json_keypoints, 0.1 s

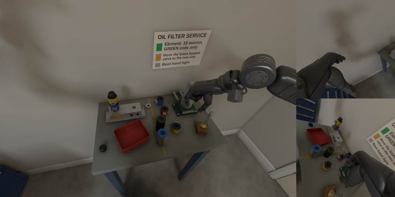R 406 -275 953, -1 0 -100, 77 63 -1, 20, tips 15 22 125, 15 72 125, 6 43 74, -10 40 66, -22 40 59. L 469 362 1188, 0 0 -100, -100 0 0, 96, tips 15 12 123, 21 -106 124, 4 -106 125, -13 -107 122, -28 -104 102. Base. Head -12 38. Camera 133 -18 1308, 69 -17 -70, -21 -98 3
{"right": {"points": [407.2, -274.8, 1072.8, 391.0, -288.1, 952.9, 422.0, -262.6, 952.6], "thumb": [15.1, 22.4, 124.5], "index": [15.2, 71.6, 125.4], "middle": [6.4, 43.4, 74.2], "ring": [-9.7, 40.2, 66.0], "little": [-21.6, 39.6, 59.4]}, "left": {"points": [469.2, 362.7, 1308.2, 411.1, 362.4, 1188.3, 527.1, 362.5, 1188.2], "thumb": [15.1, 12.0, 123.1], "index": [21.1, -105.7, 124.2], "middle": [4.0, -106.2, 125.3], "ring": [-12.5, -106.9, 121.5], "little": [-28.1, -104.4, 102.2]}, "base": [0.0, 0.0, 0.000], "head": [-0.217, 0.663]}

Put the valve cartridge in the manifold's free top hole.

{"right": {"points": [387.8, -316.4, 1093.4, 371.8, -329.8, 973.6, 402.6, -304.1, 973.3], "thumb": [15.5, 22.1, 124.5], "index": [15.0, 71.5, 125.4], "middle": [6.3, 43.4, 74.5], "ring": [-9.7, 40.1, 65.8], "little": [-21.4, 39.6, 59.6]}, "left": {"points": [467.5, 367.0, 1307.6, 409.3, 367.2, 1187.7, 525.3, 367.3, 1187.5]}}
